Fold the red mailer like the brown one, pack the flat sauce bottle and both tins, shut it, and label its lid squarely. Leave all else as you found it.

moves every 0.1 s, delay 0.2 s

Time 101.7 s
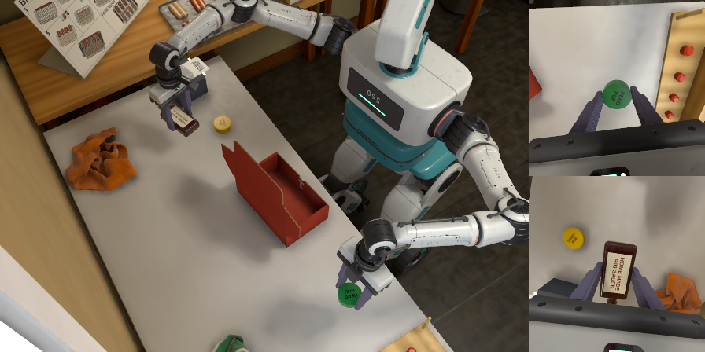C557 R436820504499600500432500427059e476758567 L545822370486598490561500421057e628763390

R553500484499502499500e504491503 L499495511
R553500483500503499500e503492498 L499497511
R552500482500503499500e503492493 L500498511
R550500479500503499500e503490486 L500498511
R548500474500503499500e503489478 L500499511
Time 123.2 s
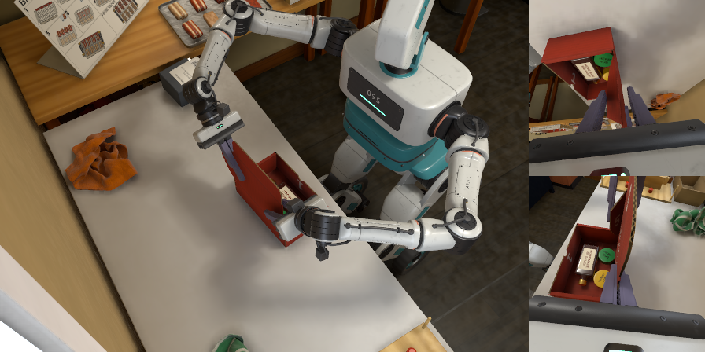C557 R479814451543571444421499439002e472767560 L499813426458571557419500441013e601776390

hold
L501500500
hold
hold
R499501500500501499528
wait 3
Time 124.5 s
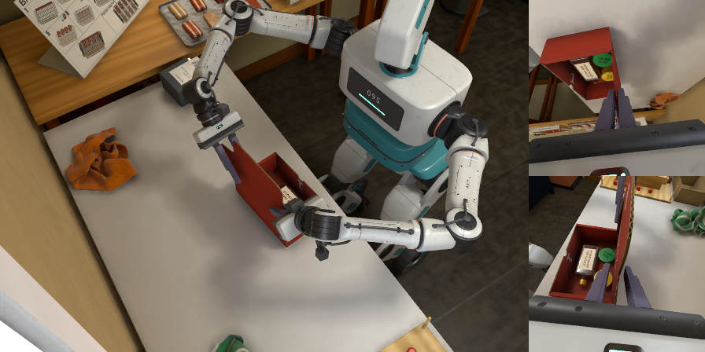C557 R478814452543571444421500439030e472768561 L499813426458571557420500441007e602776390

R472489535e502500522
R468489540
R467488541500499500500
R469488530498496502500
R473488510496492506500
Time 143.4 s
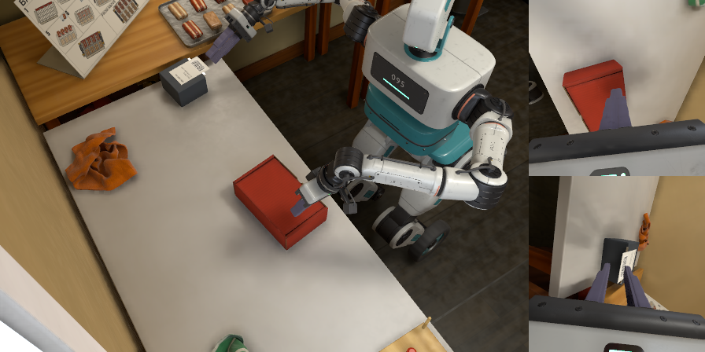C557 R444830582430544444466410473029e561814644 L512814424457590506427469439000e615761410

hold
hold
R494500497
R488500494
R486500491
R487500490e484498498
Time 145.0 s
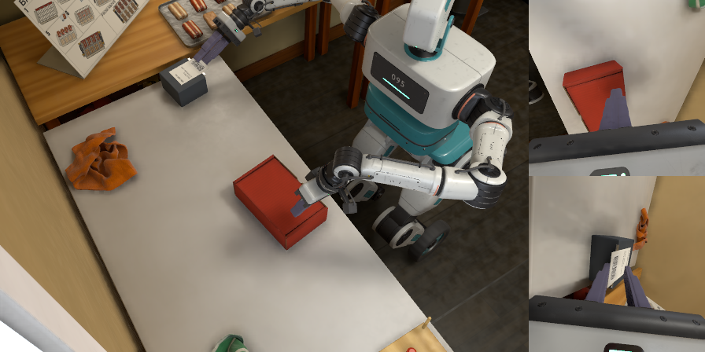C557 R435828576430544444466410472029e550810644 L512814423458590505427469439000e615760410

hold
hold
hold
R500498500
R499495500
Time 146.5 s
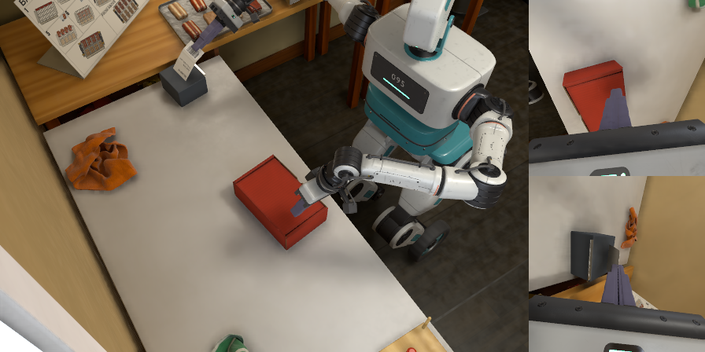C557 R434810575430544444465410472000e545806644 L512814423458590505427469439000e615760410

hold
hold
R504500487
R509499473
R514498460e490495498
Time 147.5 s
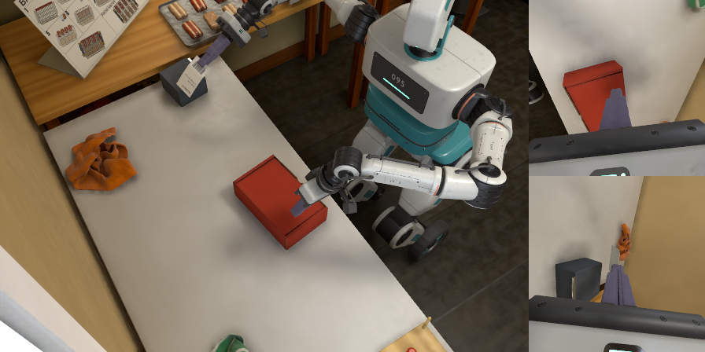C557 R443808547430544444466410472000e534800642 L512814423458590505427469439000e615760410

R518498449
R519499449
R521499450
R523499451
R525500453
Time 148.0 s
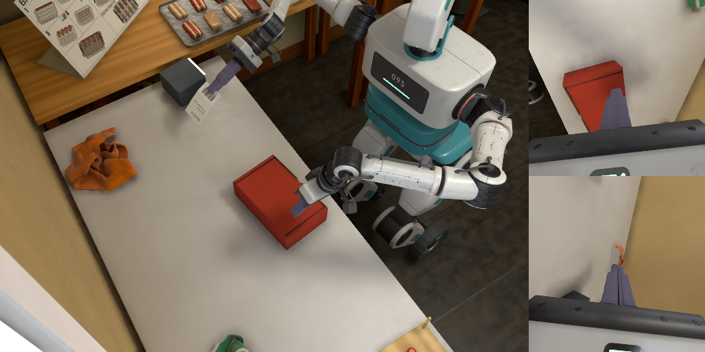C557 R454807516430544443466410472000e514786630 L512814423458591505427469439000e614760410

R527500453e467470454
R528501454e471469449
R530502456e476472444
R533503458e481476441
R535502458e485481438
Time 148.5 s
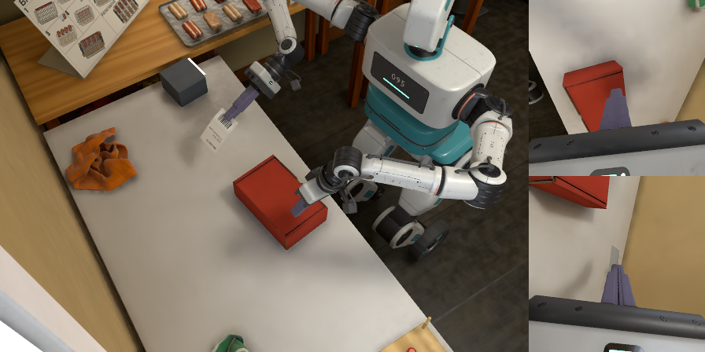C557 R468807493430544443466410473000e497770604 L512814423458591505427469439000e614760410

R536503459500499500500e491483437
R537504460
R537503461
R537504461
R537503461e513494439
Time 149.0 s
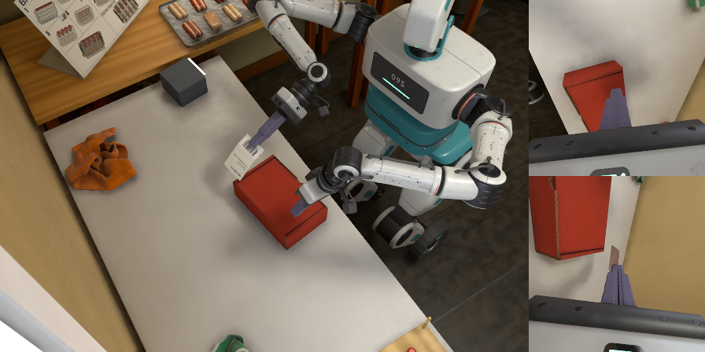C557 R487809470430544443466410472000e492761569 L512814423458591505427469439000e614760410

R537504462500499500500e517495443
R531503467
R524502475
R513501487
R504500496
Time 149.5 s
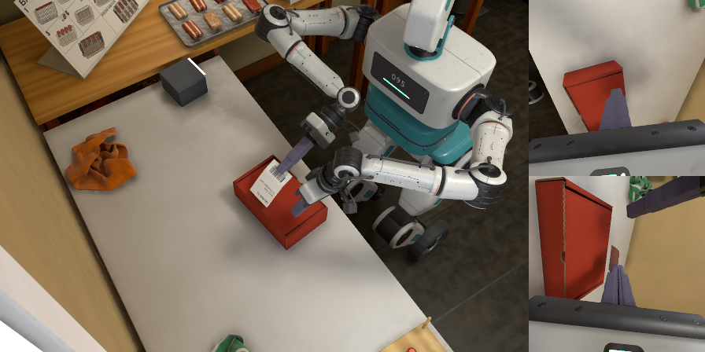C557 R505811451430544443466410472000e500760540 L512814423458591505427469439000e614760410

R500500500
hold
hold
R500503500
R500506500
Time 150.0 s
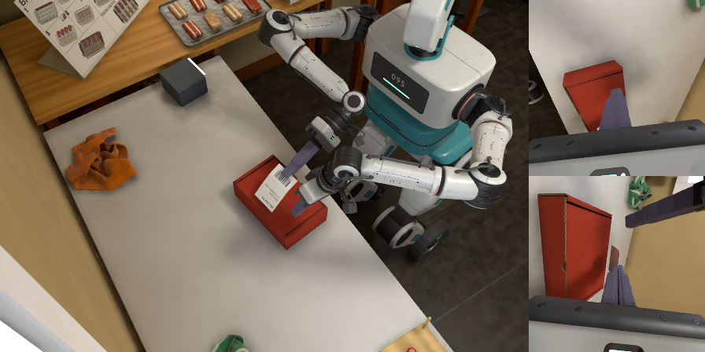C557 R506811450431544443466410472000e500760539 L512814423458590505427469439000e615760410

R501510500
R502512501
R504512503
R505511504500501500500 L499501502
R505512504 L491504508
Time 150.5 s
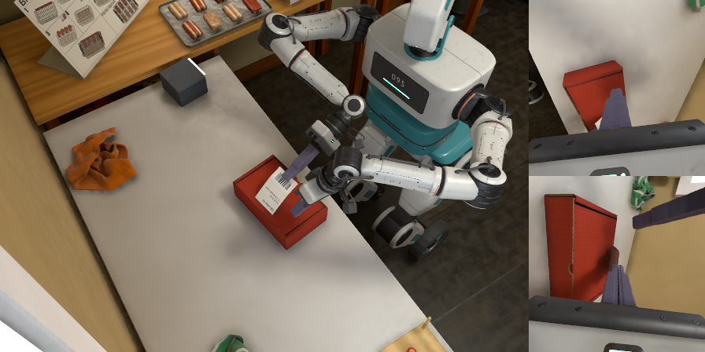C557 R507817451431543443467410472000e500763538 L512814423458590505427469439000e615760410

R504513504 L482507516
R503513504 L474510524e473500513
R504512503 L469512529e468500517
R504513503 L468514529e467503518
R503513502 L471516526e471506517
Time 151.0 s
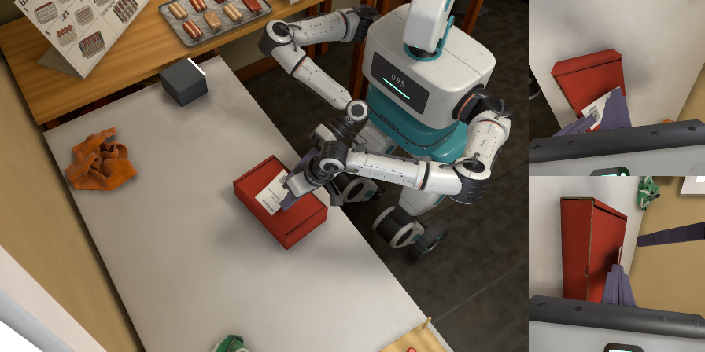C557 R509823453430544443466410473000e501767535 L502818433458591505427469439000e603761416

R502511501 L481519518e481508511
R501509501 L491521509e491508504
L497519502
L500517500
L500510500
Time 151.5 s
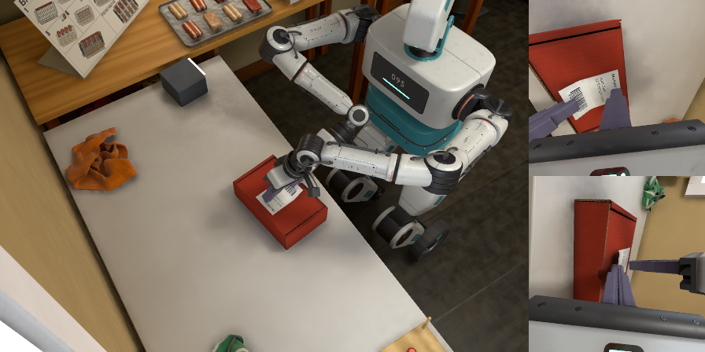C557 R510828454430543443466410473000e501770533 L493828442458591505427469439000e594765421

hold
hold
R500499500501500500514
R500496500
hold
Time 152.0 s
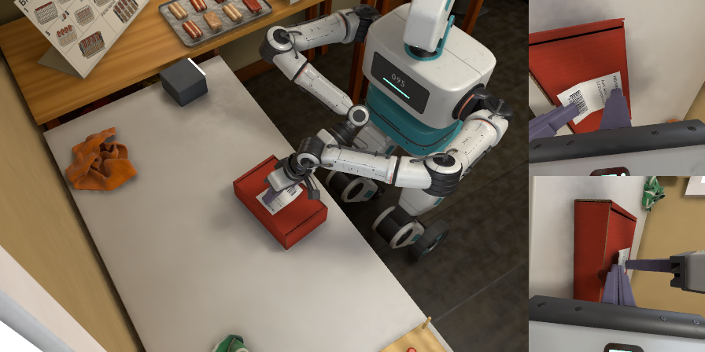C557 R510828454430543443467410472000e501770533 L493829442457590505427469439000e594765420

R500499501500500500500
hold
R500500500
R502500502
R506499505e501496499 L500505500
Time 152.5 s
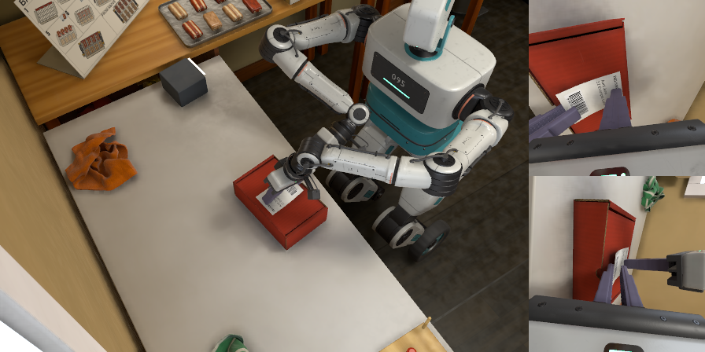C557 R510827454430543443467410472014e501769533 L493829442457590505427469439000e594765421

R509498508e506489496 L501498500
R511498511e508483495 L503491502
R513497517e510476496 L514489511
R513496523e510477498 L523495519
R511496522e509480499 L518508515
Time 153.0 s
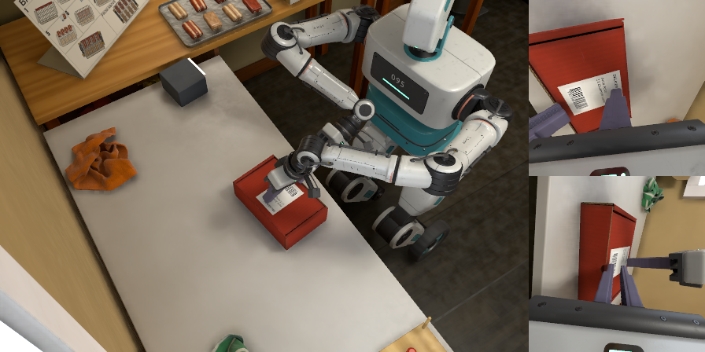C557 R515826460430543443466410472014e504762531 L495827444458590505427469439000e596763420

R507497518e508482500 L507517506
R503499510e505489500 L501513501
R501500503e502495500 L501504500
Re500499500 L501496500
L503487502
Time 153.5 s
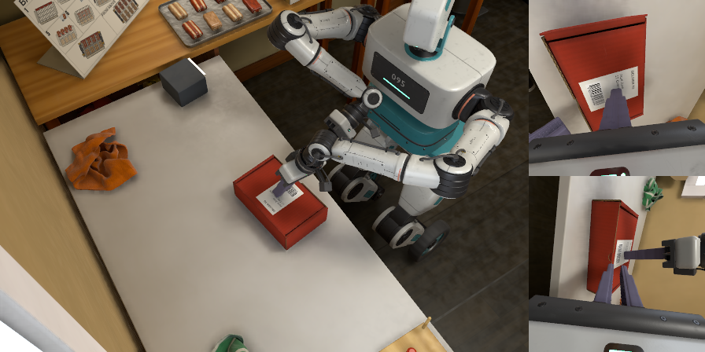C557 R519824467430543443467410472014e508755531 L500829448457590505427469439000e599762418

L513486511
L523495520
L518510515e508497496
R500500500 L507520506e501503498
L501516501e498505499
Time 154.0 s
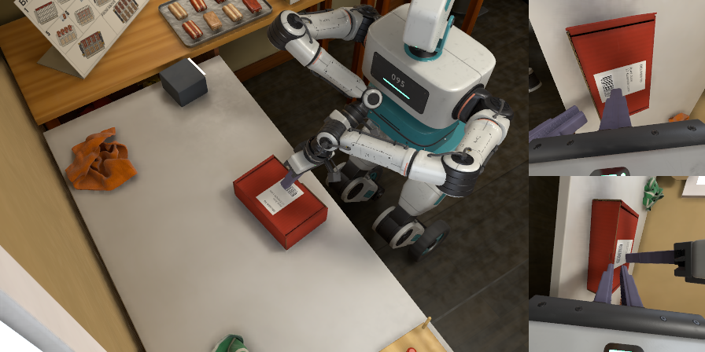C557 R519824467430543443467410472014e508755531 L507829454457590505427469439000e602759417

Le500502499
hold
hold
L500494500
R499500500500500499540 L502481497500501499540
R497496503502500498540 L507471487500500500540
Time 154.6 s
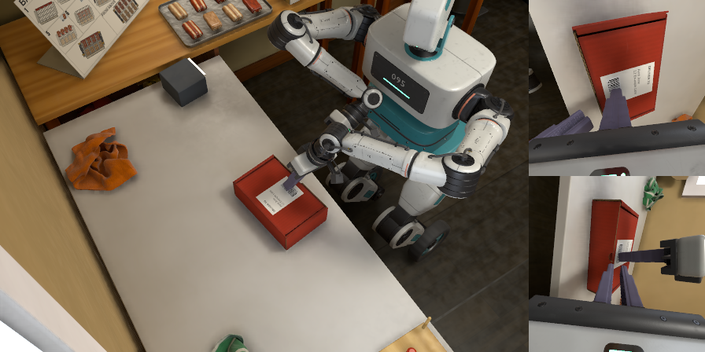C557 R519824467430543443467410472014e508755531 L507830454457590505427469439000e602759417

R495491505504500496540 L513469475500500500540
R493487507505500494540 L518474467500500500540e527494489
R491485508506500492540 L520480463500500500540e530497488
R490484509507500492540 L521482462500500500540e529500489
R490484509507500492540 L521482461500500500540e527502490
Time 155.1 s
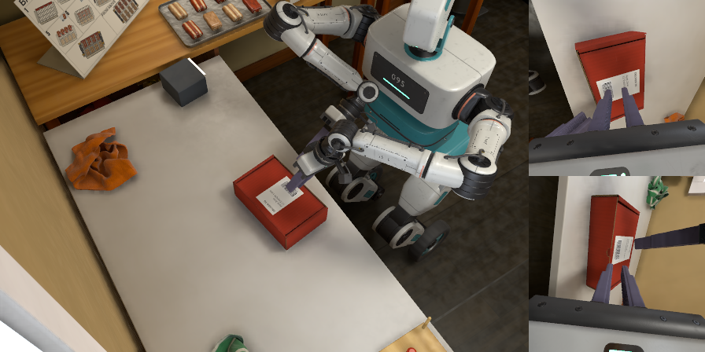C557 R516820470434552446460415467040e503750543 L514816442457590505427469439043e614756412

R490484509507500492540 L521482461500500500540e526502492
R490484509507500492538 L521483462500500499537e523502494
R492487508506500493500 L518485468e518501496
R494490506504500495500 L513488476500500500500
R497494503502500497500 L507494487
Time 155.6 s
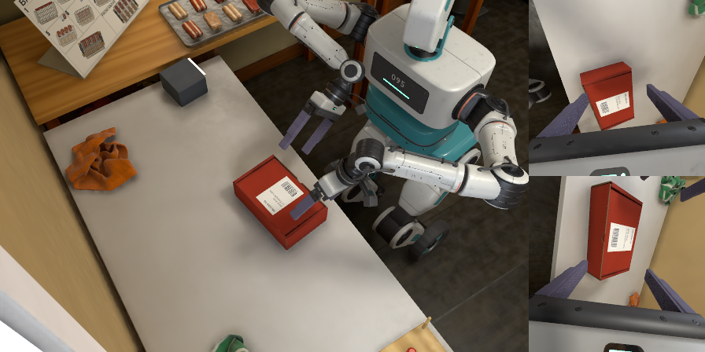C557 R511811475444569455446428456128e500747561 L526805419458590505427469439128e628758407

R499498501 L502499495
hold
hold
hold
hold
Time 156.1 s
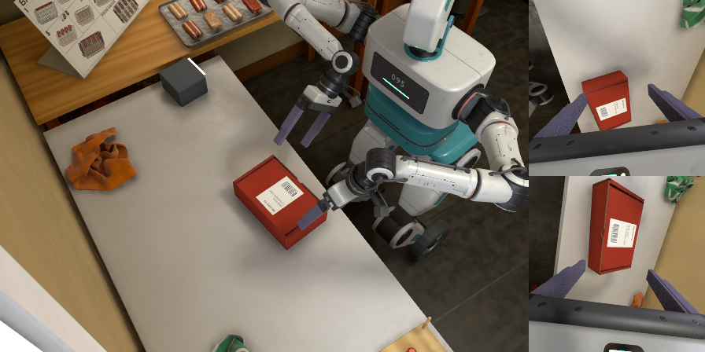C557 R510809476446572456444430454128e500747563 L528804416457590505427469439128e630758407

hold
hold
hold
hold
hold
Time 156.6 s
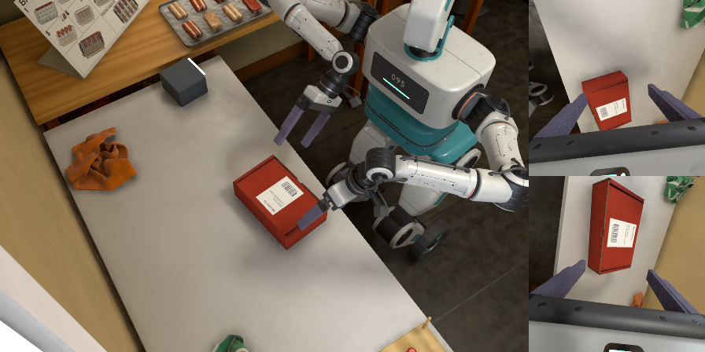C557 R510809476446572456445430454128e500747563 L528804416458590505427469439128e629758407

hold
hold
hold
hold
hold
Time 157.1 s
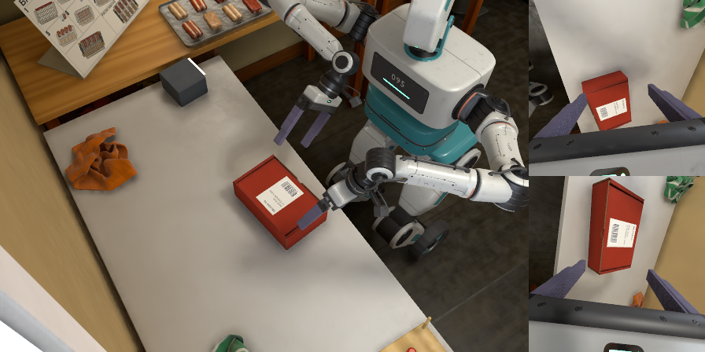C557 R510809476446572456445430454128e500747563 L528804416458590505427469439128e629758407

done
